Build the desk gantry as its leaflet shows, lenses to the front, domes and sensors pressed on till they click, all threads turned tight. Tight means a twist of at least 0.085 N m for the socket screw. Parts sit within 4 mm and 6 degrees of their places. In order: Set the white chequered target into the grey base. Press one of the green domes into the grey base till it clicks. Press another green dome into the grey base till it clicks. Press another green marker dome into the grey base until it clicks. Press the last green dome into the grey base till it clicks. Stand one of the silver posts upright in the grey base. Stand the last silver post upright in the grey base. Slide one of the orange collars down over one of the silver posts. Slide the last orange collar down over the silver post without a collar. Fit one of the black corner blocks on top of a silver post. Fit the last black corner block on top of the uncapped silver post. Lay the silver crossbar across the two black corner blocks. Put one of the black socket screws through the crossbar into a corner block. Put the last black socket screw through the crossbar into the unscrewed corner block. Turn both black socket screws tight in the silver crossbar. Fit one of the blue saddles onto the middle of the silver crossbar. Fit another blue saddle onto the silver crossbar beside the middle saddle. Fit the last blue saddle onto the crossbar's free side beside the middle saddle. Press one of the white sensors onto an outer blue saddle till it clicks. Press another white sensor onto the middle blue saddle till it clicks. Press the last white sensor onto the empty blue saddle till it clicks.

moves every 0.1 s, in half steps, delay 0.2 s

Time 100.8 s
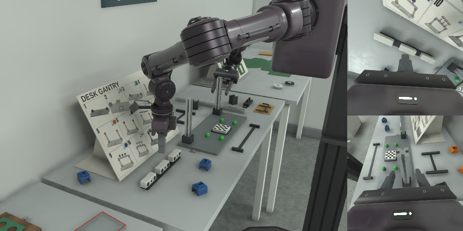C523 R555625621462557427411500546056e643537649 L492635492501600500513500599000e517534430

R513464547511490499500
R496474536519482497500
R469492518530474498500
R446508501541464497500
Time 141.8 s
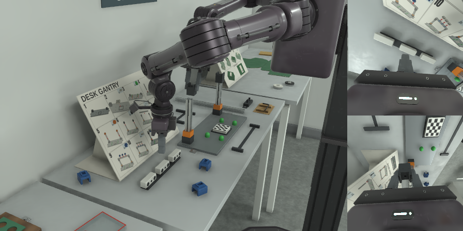C523 R519606569486594469591501459032e583520637 L492635492501600500513500599000e517534430

R492470428498506501500
R495484446498504501500
R500496469
R502502486
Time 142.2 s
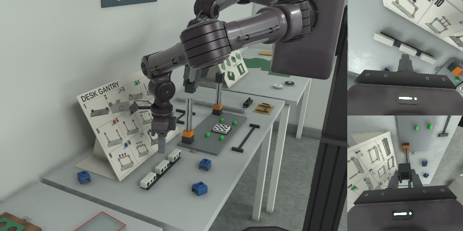C523 R516597548484594470589501455032e572516625 L492635492501600500513499599000e518535430

R502502495
hold
hold
hold
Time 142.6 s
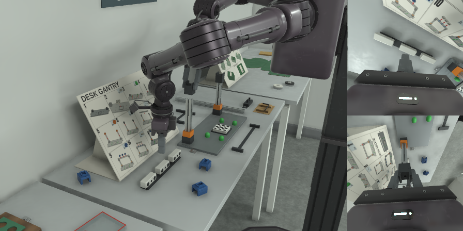C523 R515598545484594470589500455032e571516624 L492635492501600500513500599000e517535430

hold
R504498503500502500500
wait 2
R503506501
R503514501
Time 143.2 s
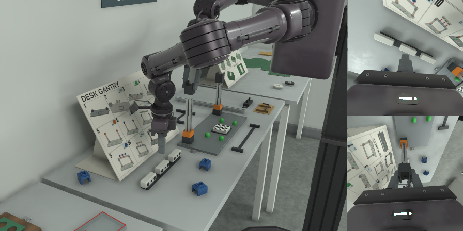C523 R515598545484594470589500454032e571516624 L492635492501600500513500599000e517535430

R503520501502500499500
R504522503
R504518500
R504514500
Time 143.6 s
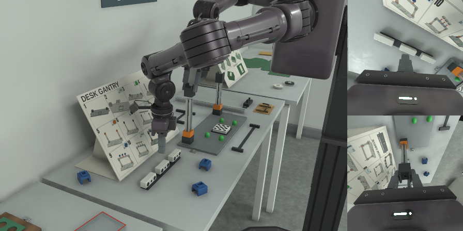C523 R515601545484594471589500454032e570518623 L492635492501600500513500599000e517535430

R503514501
R503518501
R503518501
R503514501
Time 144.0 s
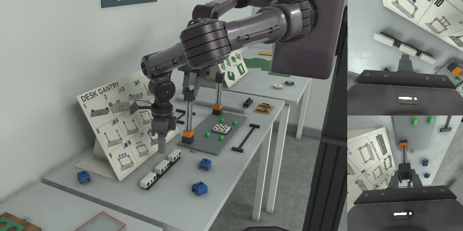C523 R515605545485594471589500454032e569520623 L492635492501600500513500599000e517535430

R503510501
hold
R504500500
hold
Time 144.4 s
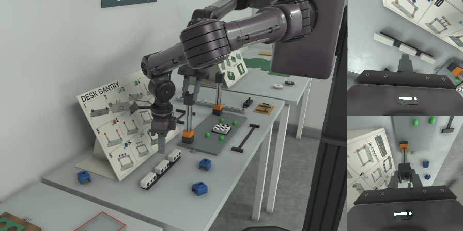C523 R515609545485594471589500454032e569522623 L492635492501600500513500599000e517535430

R503500501
hold
R504500503500500500514
hold
hold
